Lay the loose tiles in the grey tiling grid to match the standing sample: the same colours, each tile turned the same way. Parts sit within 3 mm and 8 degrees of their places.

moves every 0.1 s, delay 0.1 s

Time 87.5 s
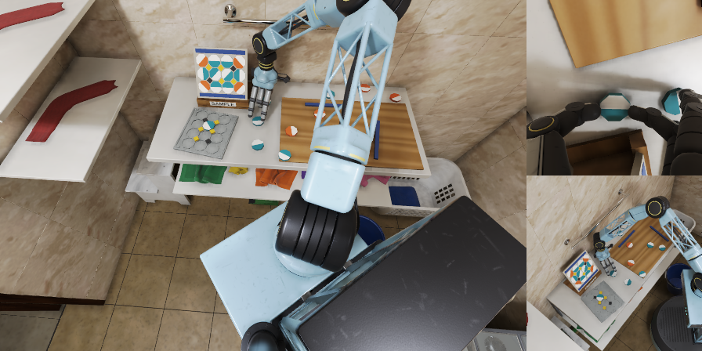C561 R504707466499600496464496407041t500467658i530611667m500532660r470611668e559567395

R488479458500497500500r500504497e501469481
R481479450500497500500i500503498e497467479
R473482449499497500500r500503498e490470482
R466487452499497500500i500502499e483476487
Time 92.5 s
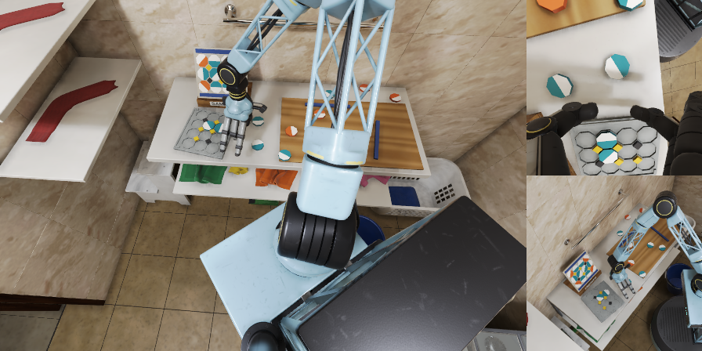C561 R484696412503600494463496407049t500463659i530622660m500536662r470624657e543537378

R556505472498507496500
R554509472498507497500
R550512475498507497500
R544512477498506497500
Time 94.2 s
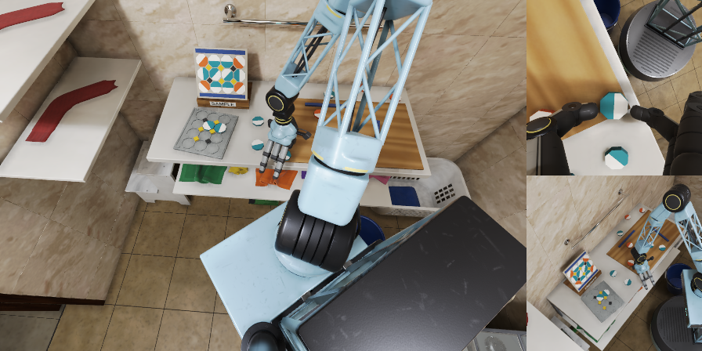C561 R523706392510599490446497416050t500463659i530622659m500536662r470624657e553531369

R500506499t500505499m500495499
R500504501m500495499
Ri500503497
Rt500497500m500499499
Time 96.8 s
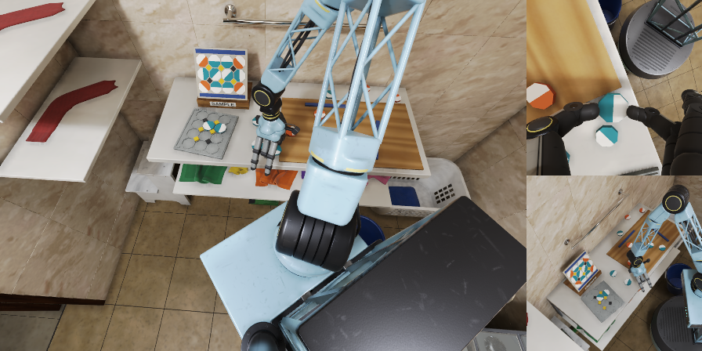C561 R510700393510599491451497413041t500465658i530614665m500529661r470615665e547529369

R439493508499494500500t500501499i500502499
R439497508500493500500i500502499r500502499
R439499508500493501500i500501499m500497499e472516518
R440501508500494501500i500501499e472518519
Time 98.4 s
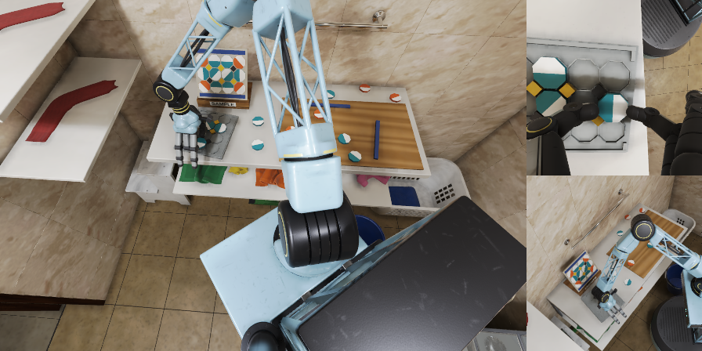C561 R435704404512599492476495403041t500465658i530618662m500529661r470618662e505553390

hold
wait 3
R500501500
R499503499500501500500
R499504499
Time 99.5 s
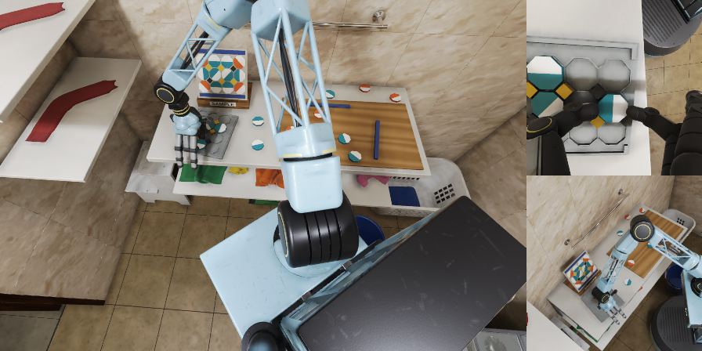C561 R435706403512599492475495403041t500464658i530618662m500529661r470618662e504554390

R500501500
R500501500
hold
hold
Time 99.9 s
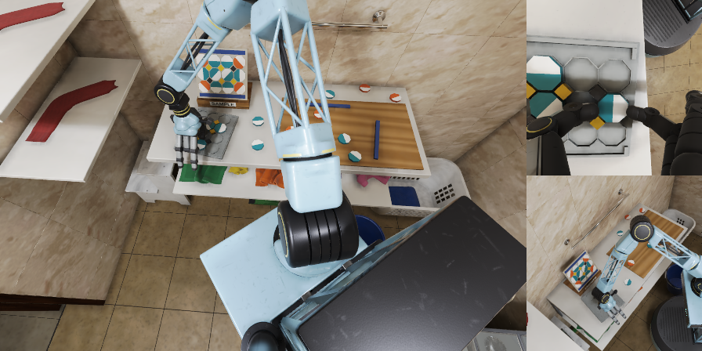C561 R435707403512599492475495403041t500465658i530618662m500529661r470618662e504554390

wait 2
Rt500501500m500499499
R500501500t500499500m500499500
R500500500m500501500
R500497499t500499502
R500492499t500499503m500502500
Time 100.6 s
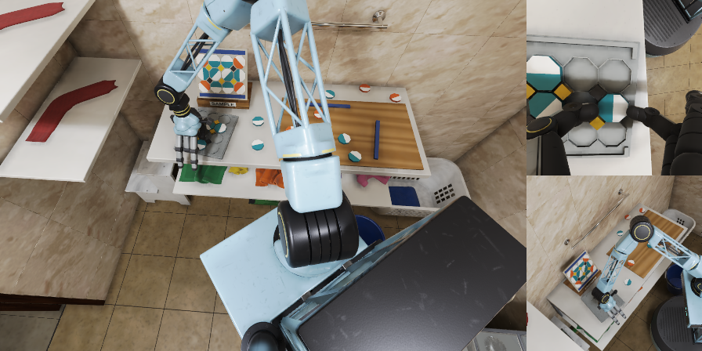C561 R435707403512599492475495403042t500464658i530618662m500529661r470618662e504555390

R501489500t500498503i500502498m500504500r500503498e506495498
R505486502500503500500t500497503i500504496m500506501r500505497e511491496
R513483503500507500500t500498501i500505496r500505496e515487494
R524481505501514501500t500500499e523481490
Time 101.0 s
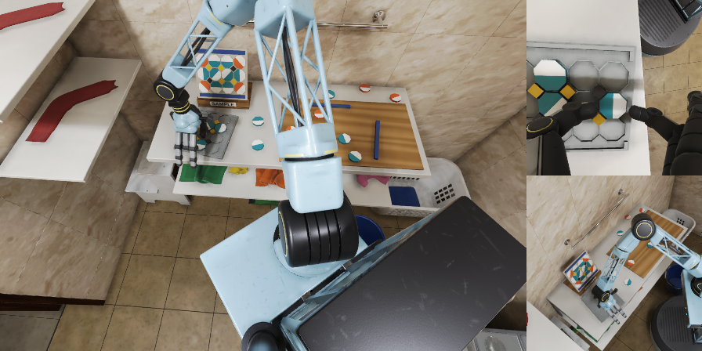C561 R437702404511599492472495404049t500461662i530621660m500534661r470623659e506552389

R536483507501521501500t500501498i500502498r500501499
R551488510501530502500r500505496
R561493512501537502500i500501499r500505496
R567497514501540502500
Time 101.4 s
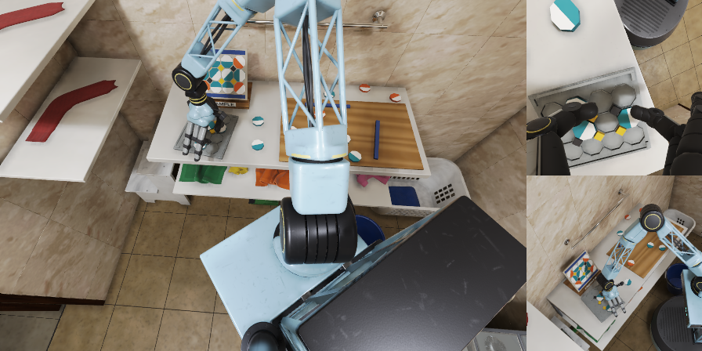C561 R453696407506599491441496419050t500462660i530624658m500536662r470623658e518543384

R568499514502540501500
R568500513502540501500
R567499512502540501500
R567500513503540500500
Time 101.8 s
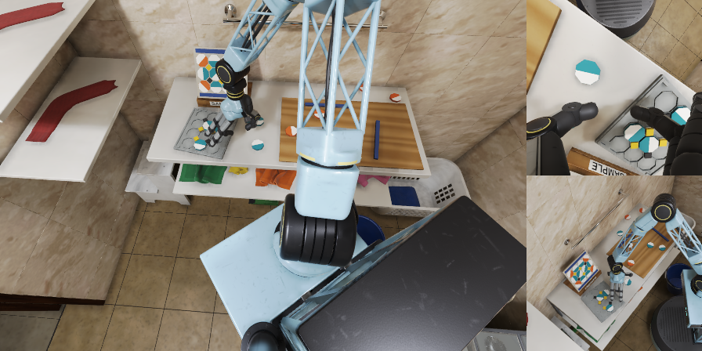C561 R481696412498600492407495465050t500462660i530625657m500536662r470623658e532534376

R567501513503540499500r500502498
R566505513503540499500
R566508513503539499500
R560512512502536499500
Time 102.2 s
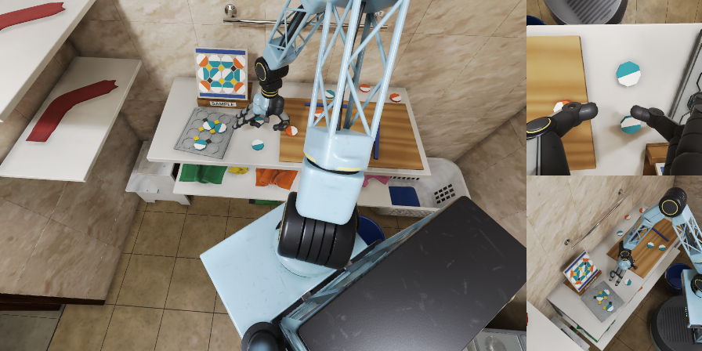C561 R508697418495600498403496522050t500462660i530625657m500536662r470623659e542529369

R552512510502531498500
R541511508502524498500
R529508506501518498500
R517506503500511499500
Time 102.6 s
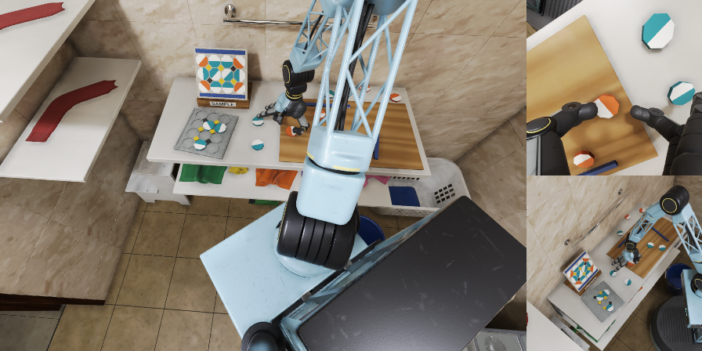C561 R529702422496600502420496560050t500462660i530625657m500536662r470623659e546530369

R508503502501505499500
R503501501
hold
R500500500
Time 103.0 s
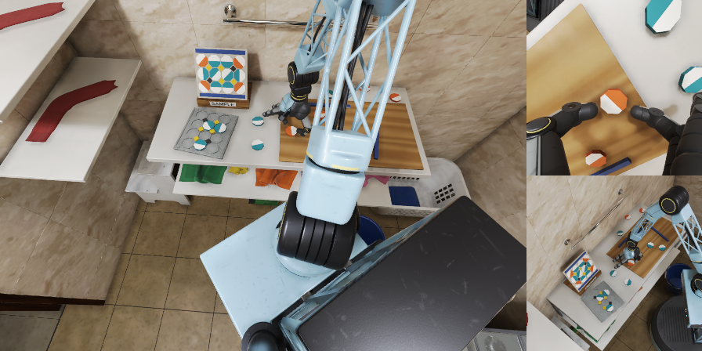C561 R532703423497600503425496566050t500462660i530625657m500536662r470623659e547531370

hold
hold
R500506500
R500512500500499500500
R500513500
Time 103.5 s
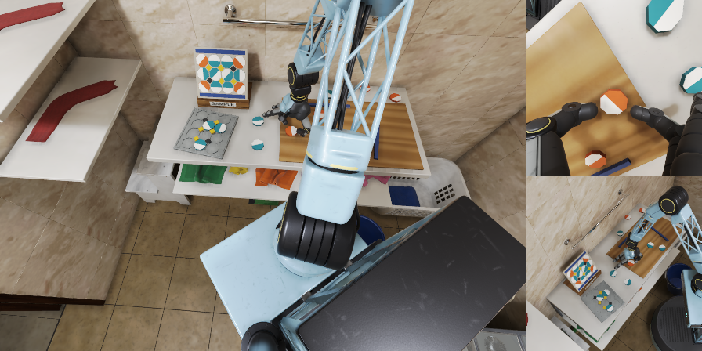C561 R532705423498600503424496565050t500462660i530625657m500536662r470623659e546531371

R500510500t500502498m500498498r500502498
R499506500t500505498m500495498
R499503500m500495499
R500501500m500495500
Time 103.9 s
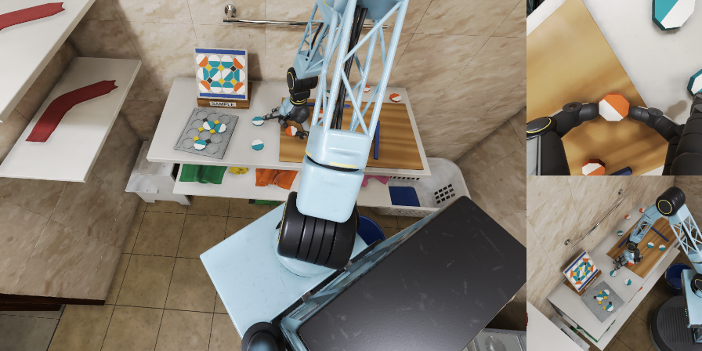C561 R532709423497600503424496565045t500465658i530625657m500533660r470622659e546534374

Rm500495500
Rt500503500m500499500
Rt500505499i500497502m500497498r500501499
Ri500493506m500496498r500498502
Ri500493506r500496504
Ri500492506r500495504
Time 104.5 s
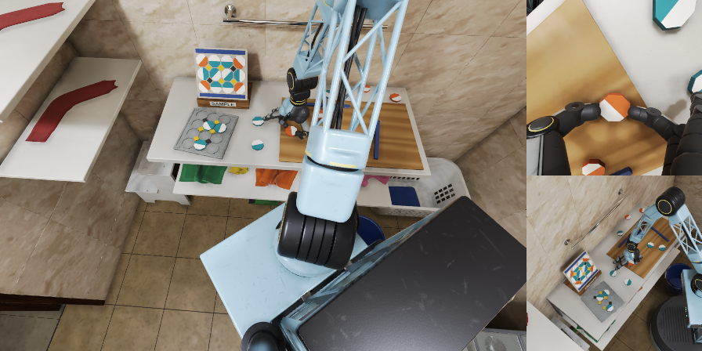C561 R532709423497600503424496565041t500467658i530622659m500532660r470621661e546534374

R500499500i500492506r500496503
R500498500i500492506r500496503
R500497500i500492505r500496503
Ri500495503r500496503
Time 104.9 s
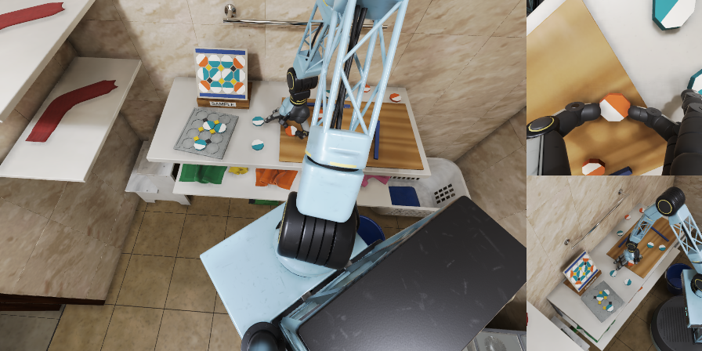C561 R532708423498600503424496565041t500467658i530612667m500532660r470615665e546534374

hold
Ri500498501r500498501
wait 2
R500498500t500503499i500501499m500496499r500498501
R499496500i500503498
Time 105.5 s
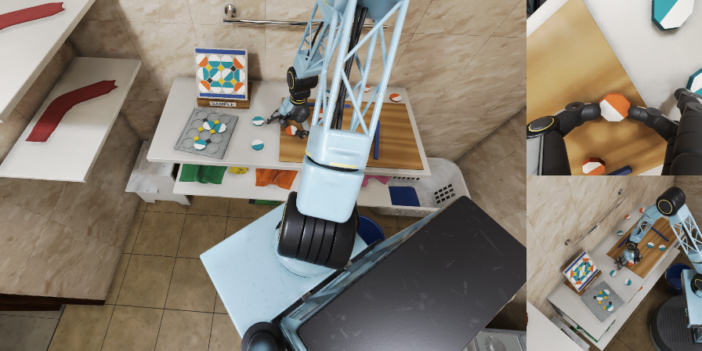C561 R532708423497600503424496565041t500467658i530606671m500532660r470611668e546534374

R495493501500499500500i500505497m500497499r500501499
R489490502500498500500i500506497r500504498
R479486505500496500500t500502499i500506497r500505497
R468483507500494500500i500504497r500504497e489493494
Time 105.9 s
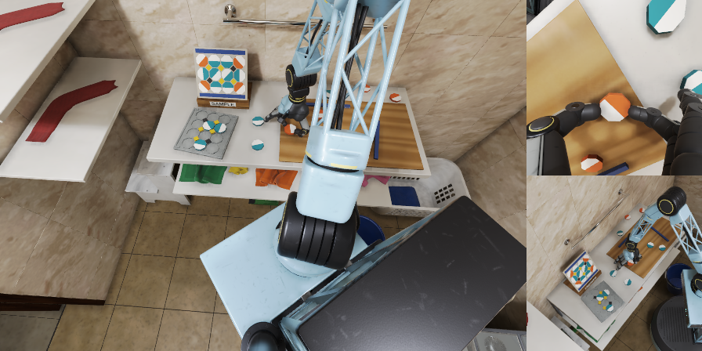C561 R530705423497600503423496564041t500467658i530611668m500532661r470611668e545532372

R455481510500492500500i500503498r500506495
R445482512500490500500i500504497
R440487513500490501500i500502498
R440493513499490501500i500504497
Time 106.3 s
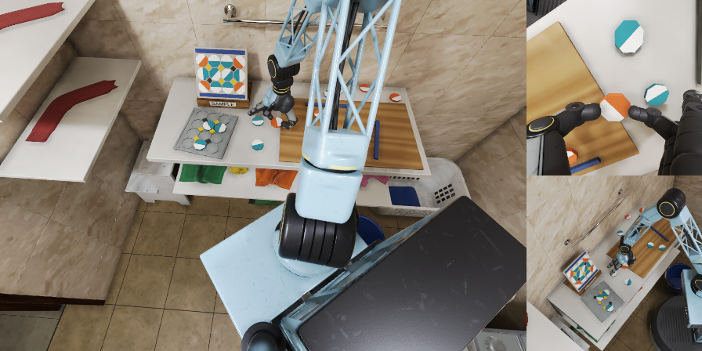C561 R513698427497600503416496555041t500467658i530617664m500532661r470615665e538529371

R441498513499489501500
R440502513500489501500
R439508513501489501500r500504497
R441513512500490501500
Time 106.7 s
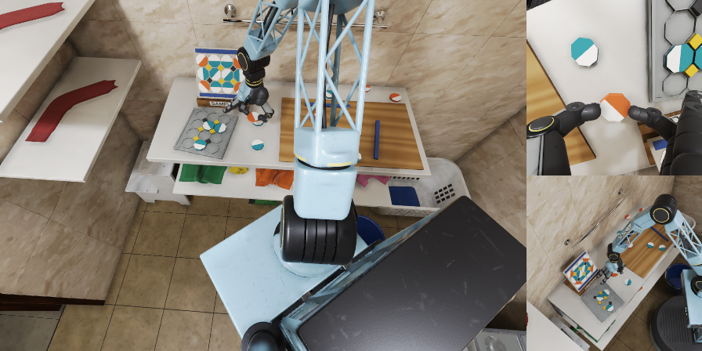C561 R488696433496600502409496542041t500467658i530618663m500532661r470617664e527533375

R446515512500490501500
R453514510501492501500
R463511508501494501500
R472508505501495501500
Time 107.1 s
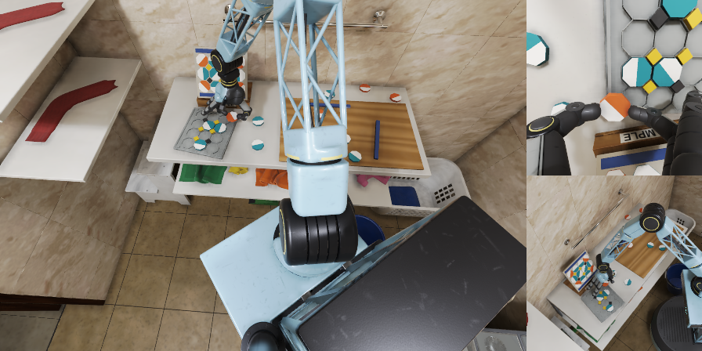C561 R466702437495600501404495529041t500467658i530619662m500532661r470620661e515542383

R484505503
R493503502
R498501501500499501500
hold
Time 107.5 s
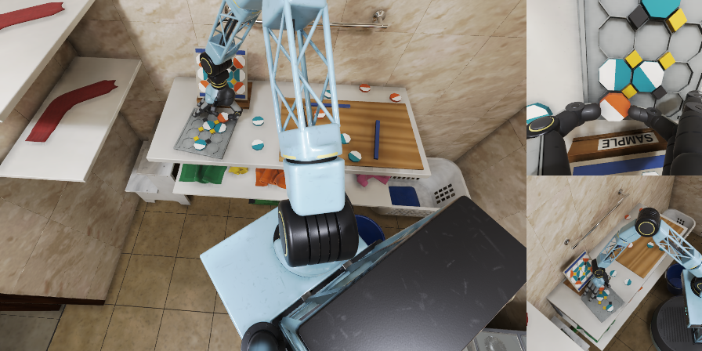C561 R458705439495600501403495524041t500467658i530619662m500532661r470620661e511546385

hold
hold
hold
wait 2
R501500499
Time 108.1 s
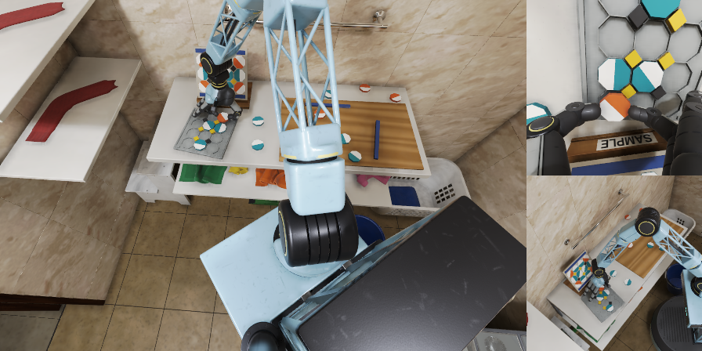C561 R457705439494600501403494523041t500467658i530619662m500532661r470620661e512546386

R502501499
R502502499500501500500
R502502500
R501503500
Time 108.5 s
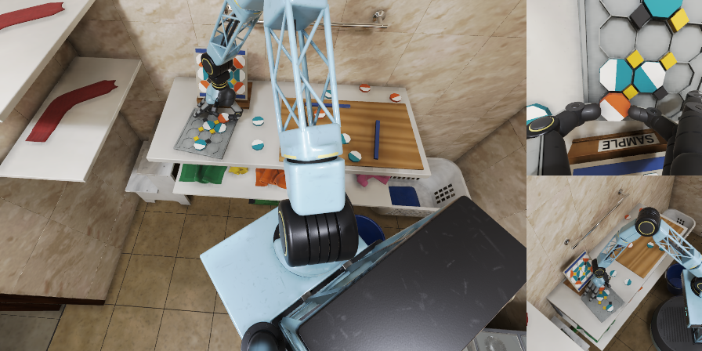C561 R458705439494600501403494524041t500467658i530619662m500532661r470620661e512546386

R500503500
R500503499
R500503500
hold
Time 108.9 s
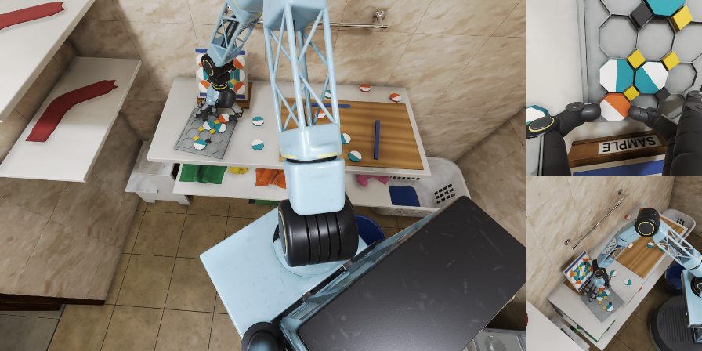C561 R458707439494600501403494524041t500467658i530619662m500532661r470620661e511547386

R500501500
hold
hold
R500500500
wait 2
R500501500t500501500i500501499m500499500
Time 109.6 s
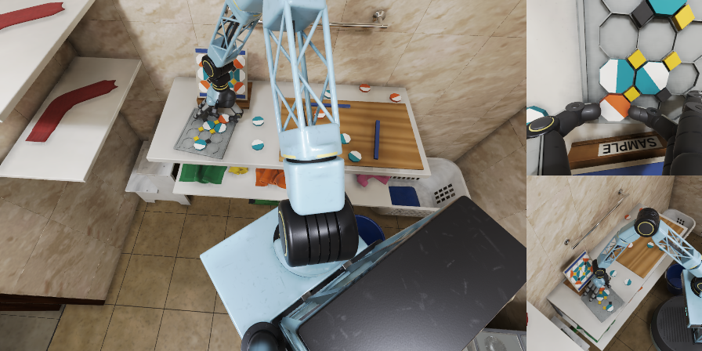C561 R458707439494600501403494524041t500467658i530619662m500532661r470620661e511547386

Rt500499500i500501500m500499500
R500499500m500501500
R500497500
R500493500t500497500m500502500
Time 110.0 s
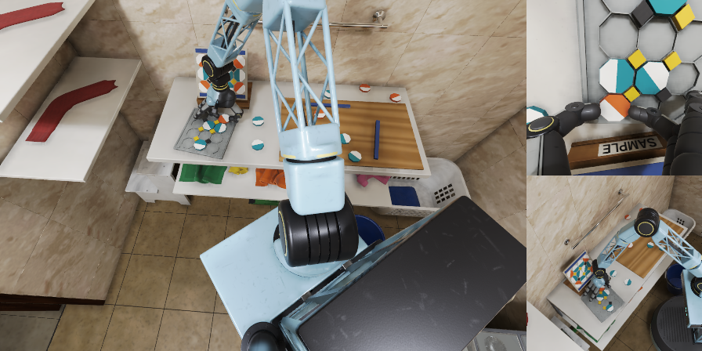C561 R458707439494600501403494524042t500467658i530619662m500532661r470620661e511547386

R501489500t500498500i500503498m500501500r500502498
R505485500t500496501i500504497m500503501r500503497
R511483501500499500500i500504497r500503497
R523482502500498500500i500502498r500503497
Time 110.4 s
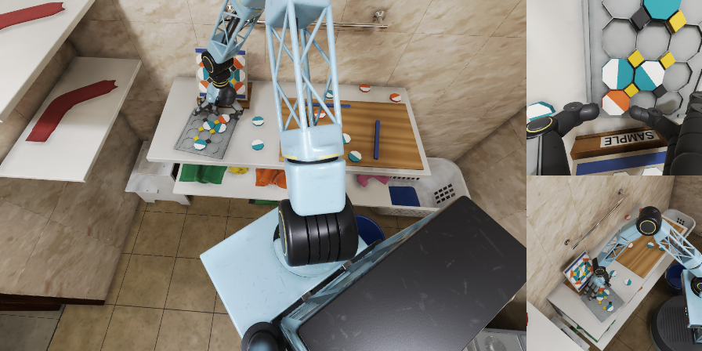C561 R460702439494600501403494524047t500464658i530623659m500534661r470622659e513544385

R534483503500497500500i500501499
R549487504500496500500i500502498e538490494
R559493504499496499500e543493496
R565497506499495499500i500503497
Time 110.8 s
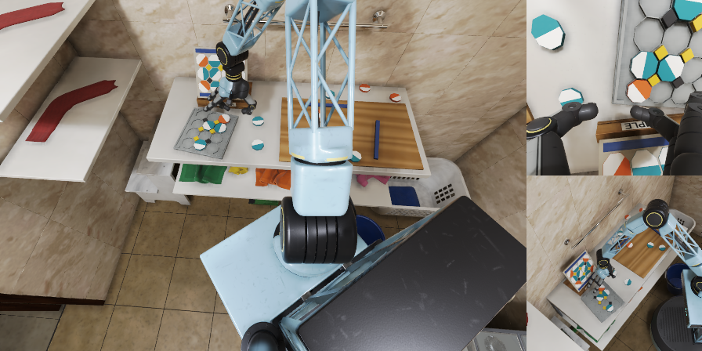C561 R475696440494600501402494519050t500463659i530622659m500536662r470624657e523539381

R564499506499495500500
R564500505500495500500i500504497
R565500505500495499500
R565500505500495499500i500502498
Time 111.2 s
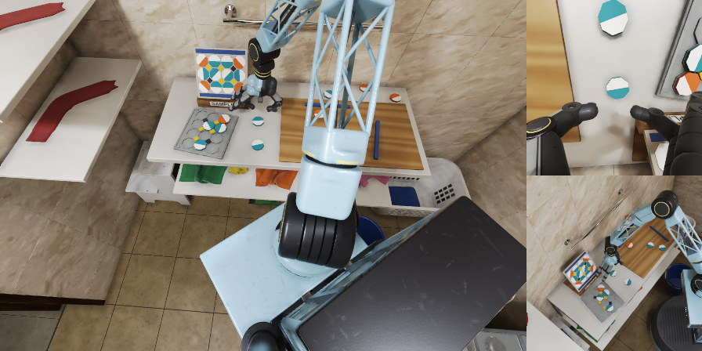C561 R502696442495600500401495512050t500463659i530624658m500536662r470625657e541538379

R564500505500496499500
R565501505500496500500
R564501505500495500500
R565505505500495499500
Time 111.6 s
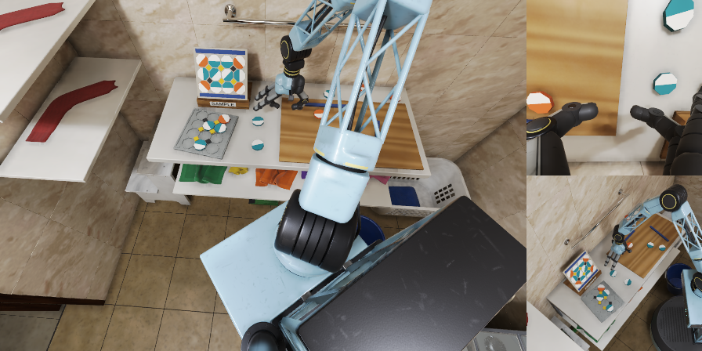C561 R529696444495600500400495505050t500463659i530625657m500536662r470625657e558538375

R564509506500495499500
R558512505500496499500
R552513504500496499500e532516497
R540511503500497499500e525513498
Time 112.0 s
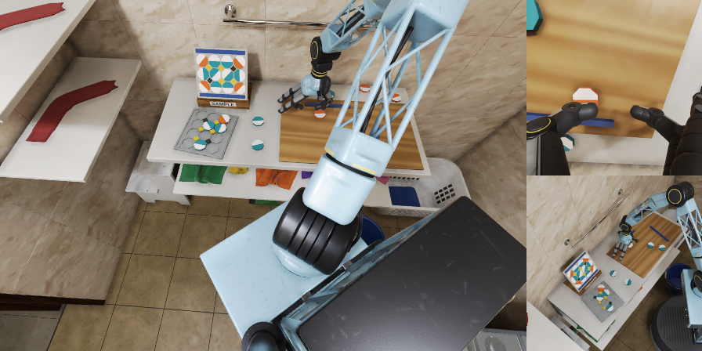C561 R554700446496600500400496498050t500463659i530625657m500536662r470625657e573543373

R529509502
R516505502500499500500
R508503500
hold
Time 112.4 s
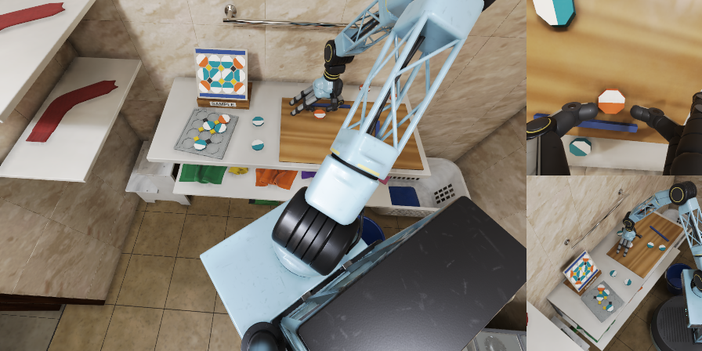C561 R565703447496600499400496495050t500463659i530625657m500536662r470625657e582548372

R500500500501500499500
hold
hold
hold
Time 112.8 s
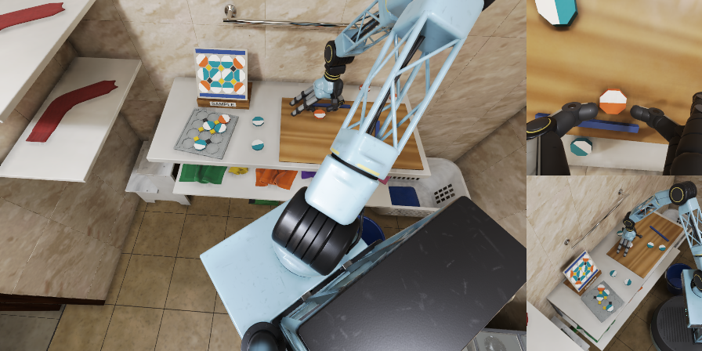C561 R565703447496600500400496495050t500463659i530625657m500536662r470625657e581548372

R500506500
R500511501
R500513501
R500509500t500502499m500498499
R500506499t500505499m500495499
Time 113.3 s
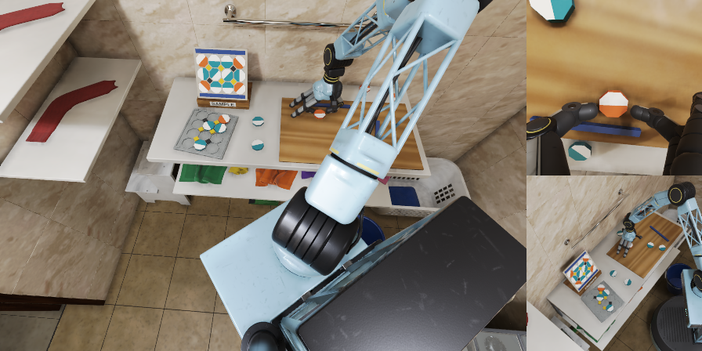C561 R565707447496600500400496495050t500463659i530625657m500536662r470625657e581550374

Rm500495499
R500501500
Rt500497500m500495499
Rt500501500m500499499
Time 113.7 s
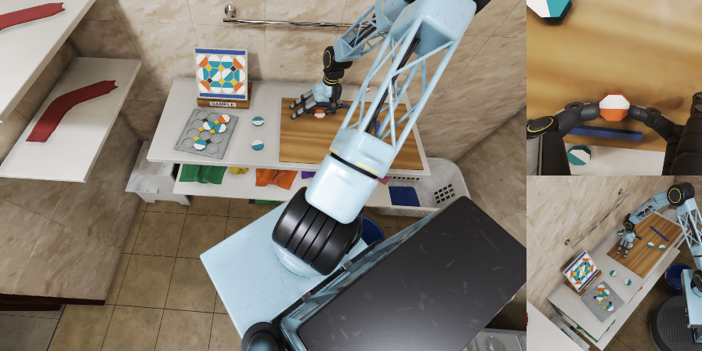C561 R565709447496600500400496495041t500466658i530625657m500531661r470625657e581551375

Rt500505499i500498502m500497499r500498502
Rt500507499i500493506m500497499r500494505
Ri500493506r500493506
R500499500t500504498i500492506m500495498r500492506
Ri500493505r500492506
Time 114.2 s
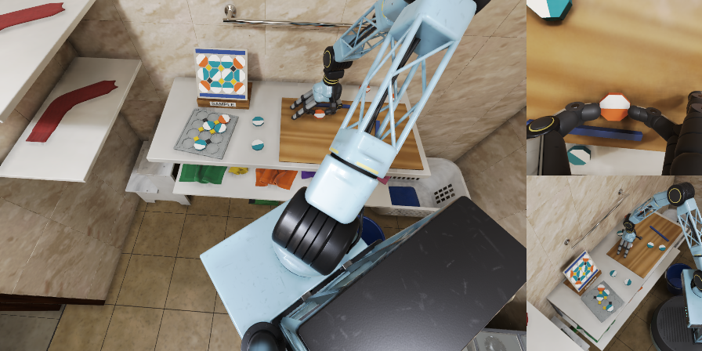C561 R565709447496600500400496495041t500467659i530619661m500532661r470620661e581551375

R500498500i500493505r500492506
R500498500t500504499i500492505r500493505
R500498500r500493505
Ri500495503
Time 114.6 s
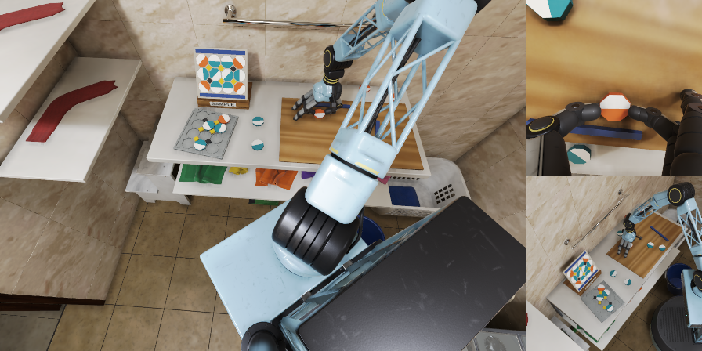C561 R565708447496600500400496495041t500468658i530611668m500532661r470611668e581550374

hold
hold
R500498500t500503499m500495498r500500499
R499496500500499500500i500502499m500496498r500502498
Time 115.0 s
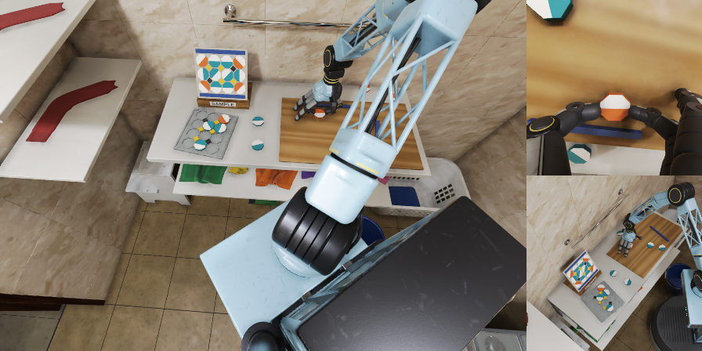C561 R565708447496600500400496495041t500468659i530606670m500532661r470606671e581550374

R495492498i500504498r500504497
R489490495500499500500i500505497r500506496
R478486490500497500500t500502499i500505496r500506496
R467483486500496500500i500505497m500497499r500505497
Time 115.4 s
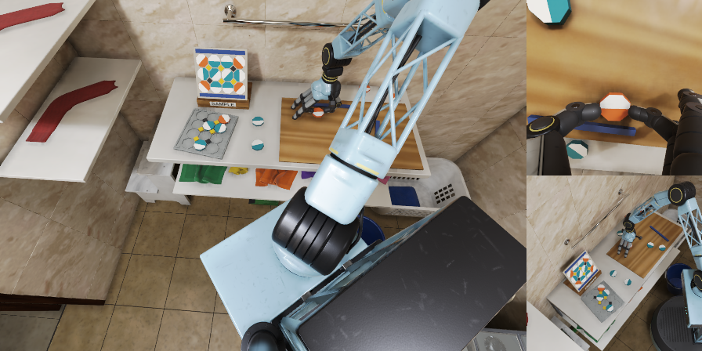C561 R562705446496600500400496494041t500468659i530610668m500532661r470610668e580548373

R453481481500494500500i500505497r500504497
R442482477500493500500i500503498r500503498
R437487475500492501500i500504496r500503498
R437492474499492501500i500505496
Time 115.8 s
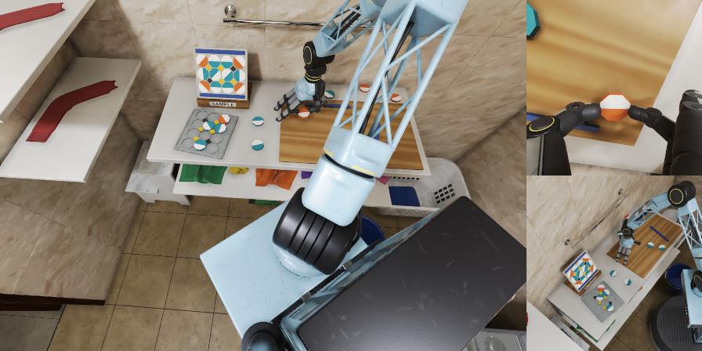C561 R542697438496600500401497485041t500468659i530615666m500532661r470615664e570539370

R438497474499493501500e471490502
R437499475499493500500r500501499e469492503
R437500474500492501500e467494504
R437500475500492501500e465494504
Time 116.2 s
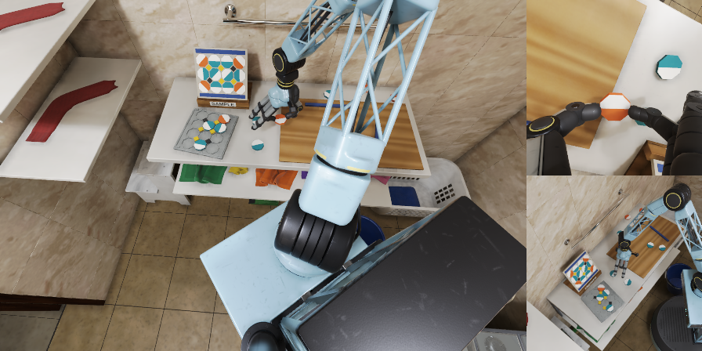C561 R516696428496600500403496475041t500468659i530620661m500532661r470617663e557533371

R438499475499492501500i500501499
R437500475499492501500
R438501475500492501500
R438502474500493500500
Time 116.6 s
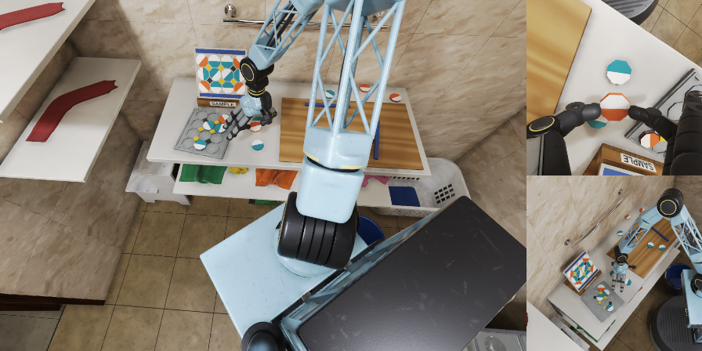C561 R490696417495600499407495464041t500468659i530619662m500532661r470618662e541531372

R438506474500493500500
R438511475500492501500
R443514477500493501500
R450514479500494501500
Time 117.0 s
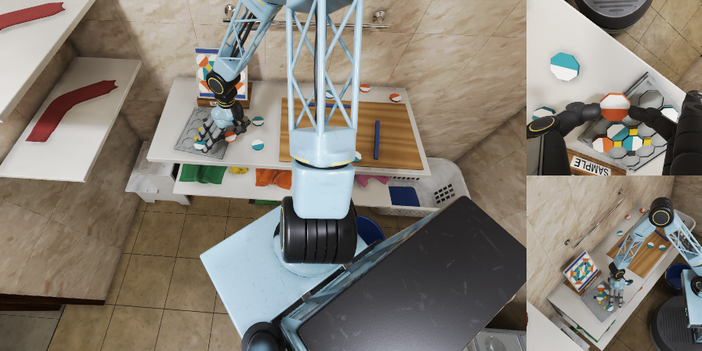C561 R465700407495600498411495454041t500468659i530619662m500532661r470618662e523532374

R461511484500495501500
R472508488499496501500
R484505494
R492503497
